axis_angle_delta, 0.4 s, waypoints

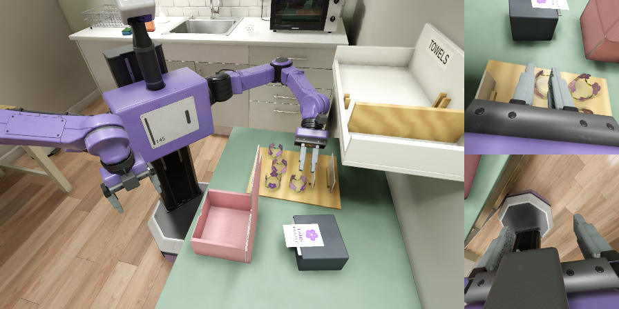R 368 -211 925, 0 0 -100, 0 -100 0, 94. L 542 255 879, 53 -63 -56, -77 -64 0, 24. Base. Camera 838 -204 1418, -62 39 -68, 58 82 -6

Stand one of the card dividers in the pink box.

right position: 0.0 0.0 0.0
left position: 1.6 2.5 -0.2; rotation: -0.70 -0.71 0.07 1.9
